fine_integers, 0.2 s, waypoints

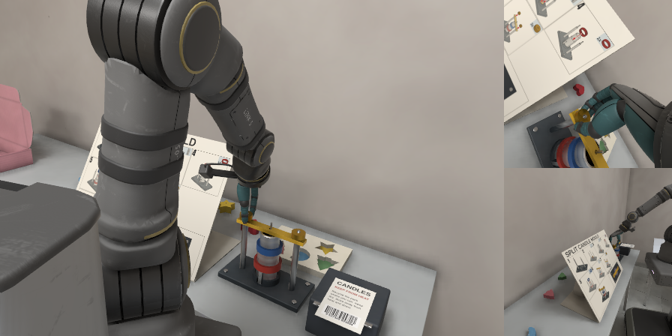R 410 -35 946, 0 0 -100, 99 11 0, 20, tips 13 22 105, 17 55 106, 3 53 105. Base. Camera -250 -199 1313, 91 22 -36, 26 -96 7
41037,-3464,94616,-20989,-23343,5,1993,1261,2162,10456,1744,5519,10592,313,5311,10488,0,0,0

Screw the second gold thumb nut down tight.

40968,-3441,94713,-23239,-21053,110,431,1557,4598,9607,1735,3613,9888,406,4539,10194,-30,6,0
